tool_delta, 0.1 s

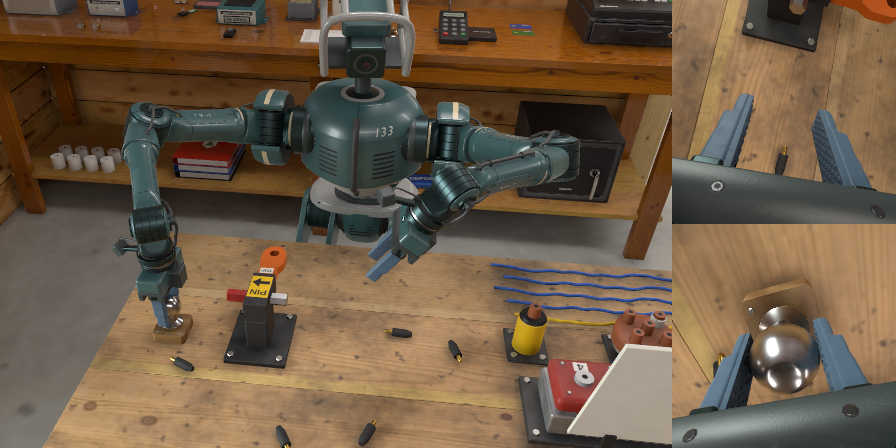R -322 850 900, 1 100 0, 16 0 99, 47. L 76 701 867, -58 81 6, 11 0 99, 49. Base. Camera 908, 0 58 82, 100 -1 0

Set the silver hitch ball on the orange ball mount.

R500500494500500500490 L500500500 B500500500
